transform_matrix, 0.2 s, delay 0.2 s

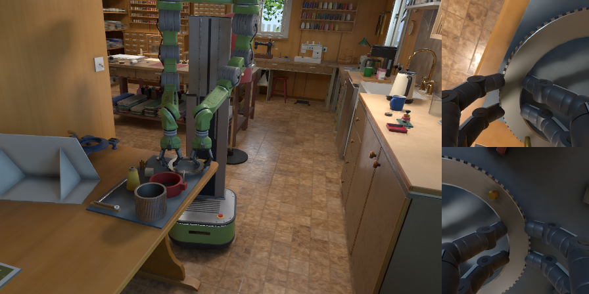R 512 -111 40, 0 1 -100, 18 -98 -1, 15, tips 18 -14 146, 18 16 146, -18 17 146, -18 -14 146. L 485 30 39, -1 0 -100, 18 -98 0, 15, tips 18 13 145, 18 -18 144, -18 -18 146, -18 13 145. Base. Camera 1789 179 706, -92 -4 -40, -6 100 5
right matrix: 0.983 0.183 -0.003 0.512 0.183 -0.983 0.007 -0.111 -0.002 -0.008 -1.000 0.040; gripper: 0.015; thumb: 0.018 -0.014 0.146; index: 0.018 0.016 0.146; middle: -0.018 0.017 0.146; ring: -0.018 -0.014 0.146
left matrix: 0.984 0.178 -0.006 0.485 0.178 -0.984 -0.001 0.030 -0.006 0.000 -1.000 0.039; gripper: 0.015; thumb: 0.018 0.013 0.145; index: 0.018 -0.018 0.144; middle: -0.018 -0.018 0.146; ring: -0.018 0.013 0.145
base: 0.000 0.000 0.000

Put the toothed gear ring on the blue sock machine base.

right matrix: 1.000 0.030 0.004 0.516 0.030 -1.000 0.004 -0.092 0.004 -0.004 -1.000 0.115; gripper: 0.000; thumb: 0.018 0.020 0.125; index: 0.018 -0.029 0.113; middle: -0.018 -0.029 0.114; ring: -0.018 0.030 0.113
left matrix: 0.999 0.034 -0.005 0.511 0.034 -0.999 -0.002 0.051 -0.005 0.001 -1.000 0.113; gripper: 0.000; thumb: 0.018 -0.020 0.125; index: 0.018 0.023 0.118; middle: -0.018 0.028 0.114; ring: -0.018 -0.030 0.112
